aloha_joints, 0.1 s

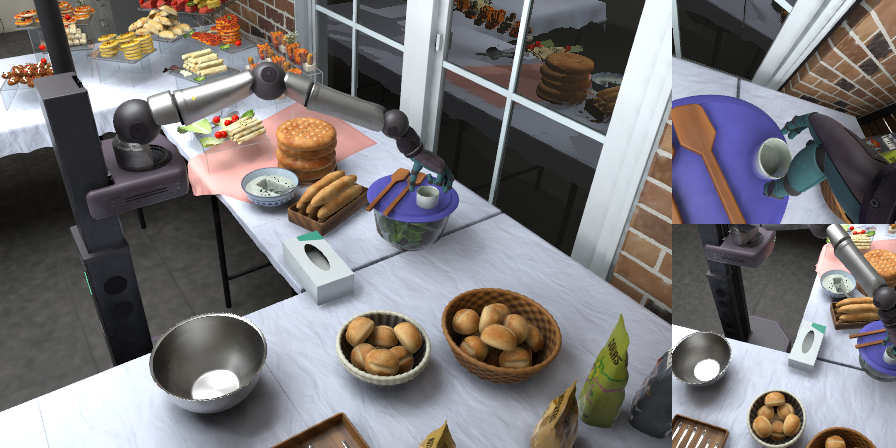R joints 12 79 -44 38 -126 -37 167, 766 -325 226, -1 0 -100, 86 -50 0, 79, tips 15 0 125, 23 94 126, 7 94 125, -10 40 66, -22 39 60. Torso joints 796. Camera -225 -1435 1128, 43 70 -58, 85 -52 0
[0.208, 1.384, -0.772, 0.664, -2.204, -0.644, 2.908, 0.83, 0.015, 0.000, 0.125, 0.023, 0.094, 0.126, 0.007, 0.094, 0.125, -0.010, 0.040, 0.066, -0.022, 0.039, 0.060, 0.796]

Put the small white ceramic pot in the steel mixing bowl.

[0.215, 1.433, -0.767, 0.642, -2.186, -0.611, 2.908, 0.76, 0.015, 0.002, 0.125, 0.024, 0.091, 0.125, 0.007, 0.090, 0.125, -0.010, 0.040, 0.066, -0.021, 0.039, 0.060, 0.796]
